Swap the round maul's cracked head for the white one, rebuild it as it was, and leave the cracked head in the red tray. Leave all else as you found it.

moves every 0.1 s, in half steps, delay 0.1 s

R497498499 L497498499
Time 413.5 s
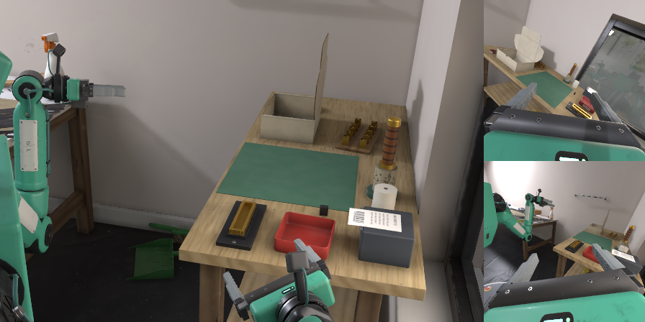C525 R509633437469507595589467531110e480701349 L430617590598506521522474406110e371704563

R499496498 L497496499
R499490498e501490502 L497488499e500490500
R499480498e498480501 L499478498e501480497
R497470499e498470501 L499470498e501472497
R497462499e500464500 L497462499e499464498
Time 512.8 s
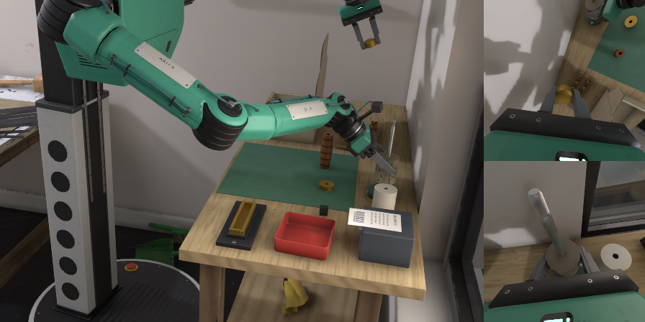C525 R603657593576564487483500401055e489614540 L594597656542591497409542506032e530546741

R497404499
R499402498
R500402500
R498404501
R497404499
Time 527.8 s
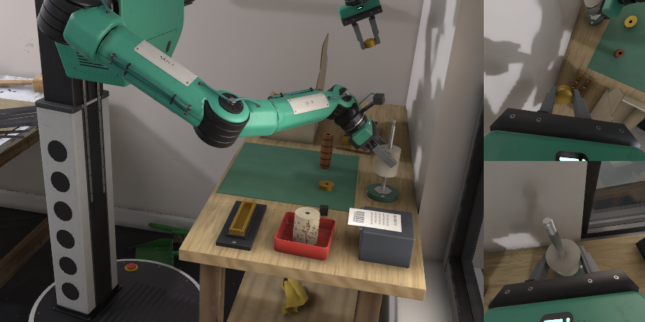C525 R603661593575564487483500401056e489616542 L594597656542591497409542506032e530546741

R496542501
R497524499
R497510499
hold
R496498499
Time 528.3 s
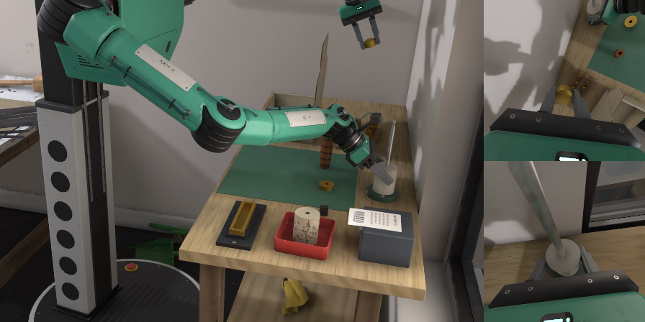C525 R603670593576564487483500401056e488618544 L594597656542591497409542506032e530546741

hold
R497496499
hold
hold
hold
R497498499500500500529
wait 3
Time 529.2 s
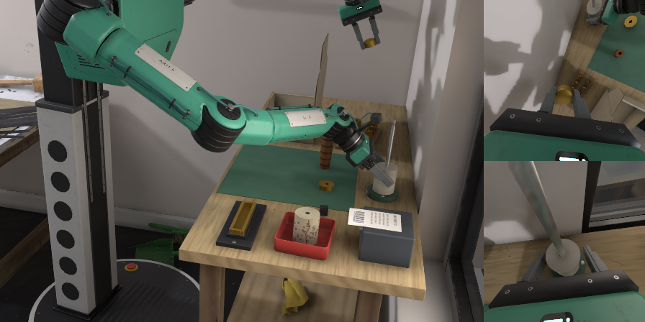C525 R603670593575564487483500401085e488618544 L594597656542591497409542506032e530546741

R496496499
R487490500
R475480502
R456468507
R440458510501500502496
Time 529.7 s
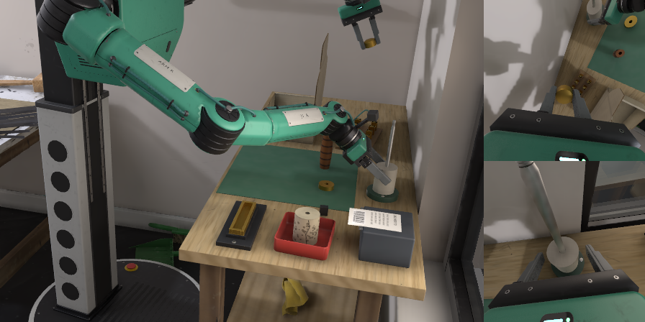C525 R598666594575564487483500401085e486619540 L594597656542591497409542506032e530546741

R422466514503500508500
R411482518503500514494
R403502520502502518500
R400512521503502522496
R399518520505500521500
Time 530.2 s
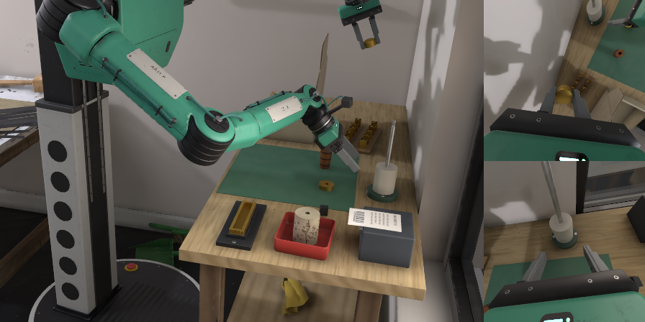C525 R575663599567574488482500402071e481622531 L594597656542591497409542506032e530546741

R409516518505500520500
R427512514504500518500
R449508511502500512500
R472504505500502506500
R488502502
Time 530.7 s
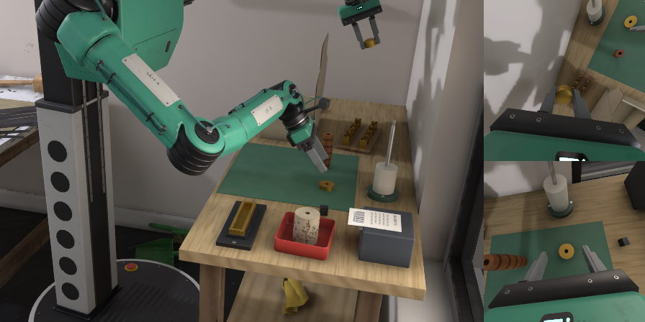C525 R559666602557581490482500402071e477626529 L594597656542591497409542506032e530546741

R496500499501500502500
hold
hold
hold
R505514496
R513532495
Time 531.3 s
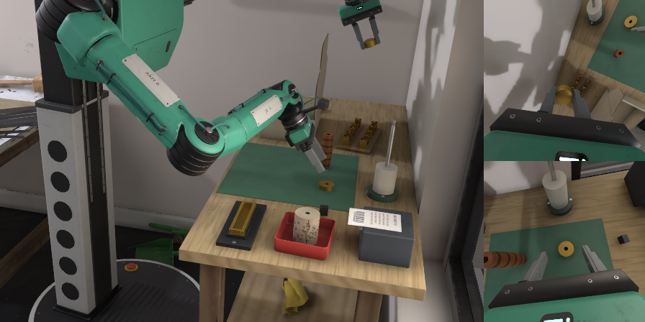C525 R559667602557582490482500402071e477626529 L594597656542591497409542506032e530546741

R519548494
R521552493
R517544494
R511530496
hold
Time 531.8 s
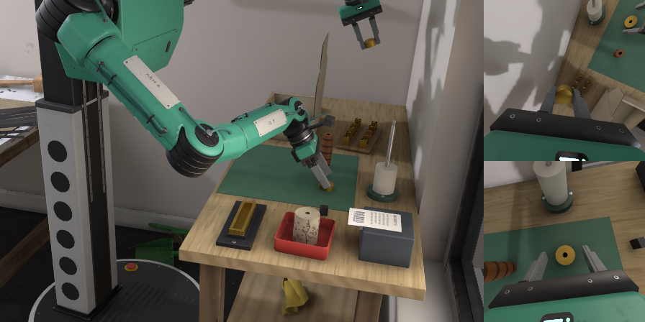C525 R564679601556582490482500402071e476628532 L594597656542591497409542506032e530546741

R499502498
hold
R497498499500500500460
R497498499500500500460
R497498499500500500460
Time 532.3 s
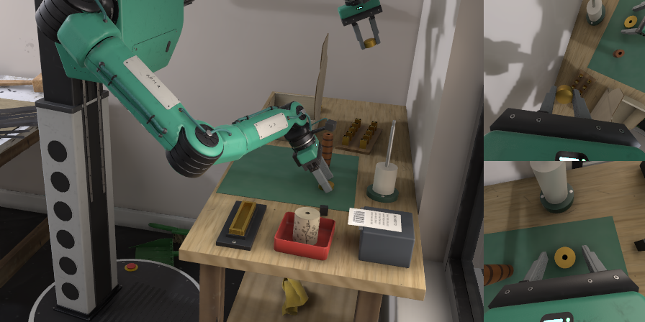C525 R565680600556582490482500402048e476628532 L594597656542591497409542506032e530546741

R497498499500500500460
R497498499500500500490
R497498499500500500490
R497498499500500500490
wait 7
R497500499
hold
hold
R497480499
R499458498
R508430497
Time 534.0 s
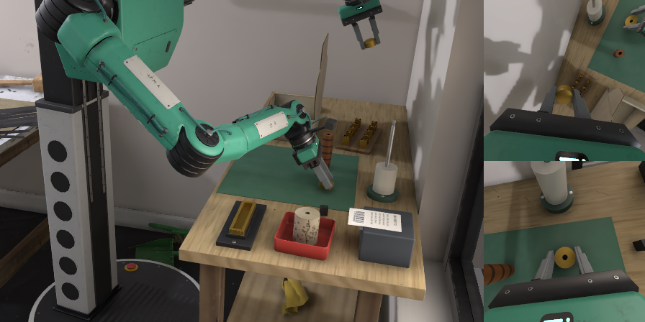C525 R565678600556582490482500402041e476628532 L594597656542591497409542506032e530546741

R516414497
R530404494
R541400490
R551400489
R553402488
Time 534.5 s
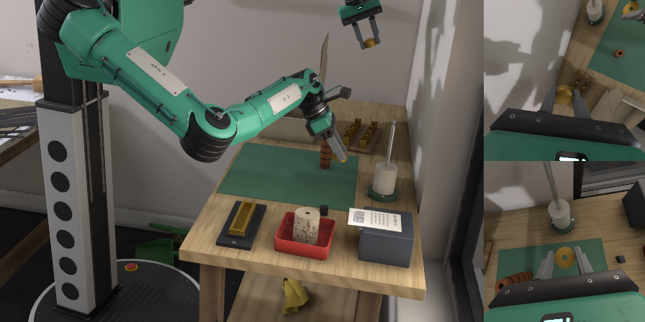C525 R573655599556582490482500402041e483618531 L594597656542591497409542506032e530546741

R555402488499500498500
R554400486
R551404489
R547414488
R535432492
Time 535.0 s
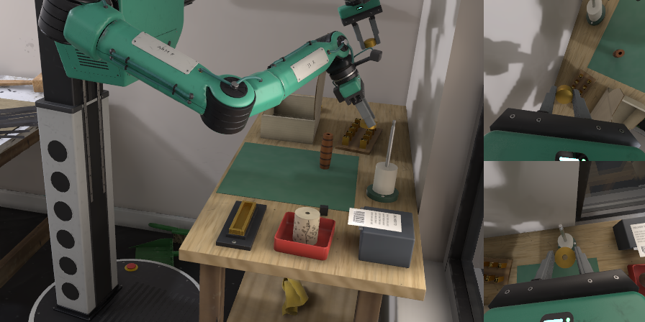C525 R589629596556582490482500402041e494600535 L594597656542591497409542506032e530546741

R523452492
R509476495
R501490497
hold
hold
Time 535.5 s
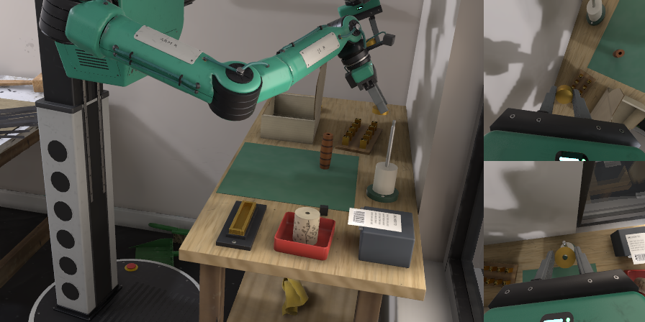C525 R592623595557582489482500402041e496596536 L594597656542591497409542506032e530546741

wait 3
R511496494
R528498490
R539502491
R539508491
R523512494
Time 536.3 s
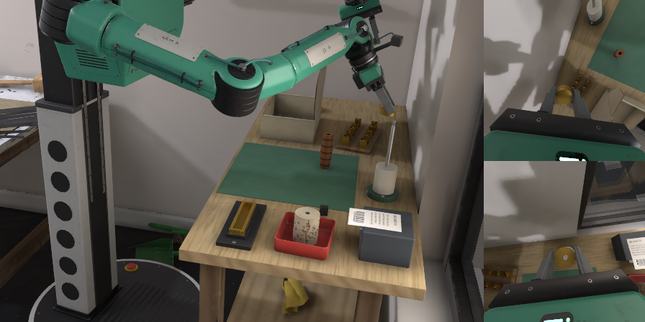C525 R598623594556582489482499402041e497595539 L594597656542591497409542506032e530546741

R507518496
R497520499
R496518499
R496510499
hold
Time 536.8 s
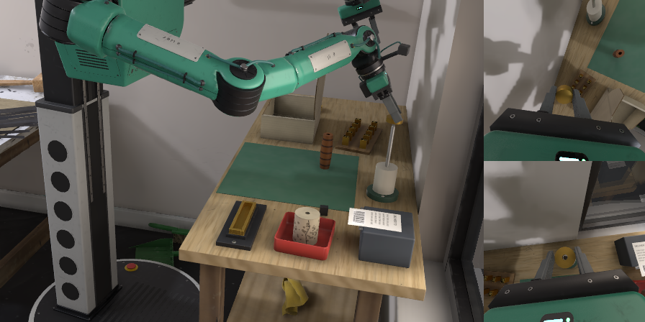C525 R602629593556582489482499402041e497596541 L594597656542591497409542506032e530546741

hold
hold
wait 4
R496512499
R496530499
R497554499
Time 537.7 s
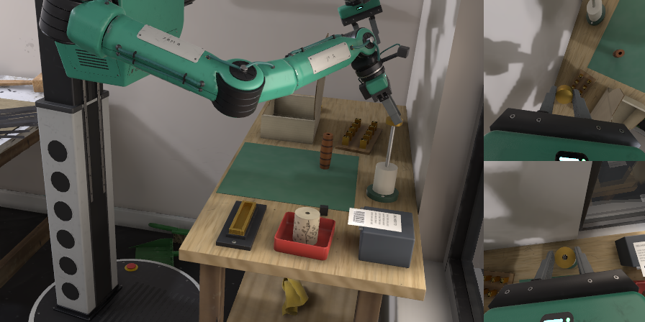C525 R601631593557582489482499402041e497598541 L594597656542591497409542506032e530546741

R497570499
R497580499
R496582499
R496574499
R497562497
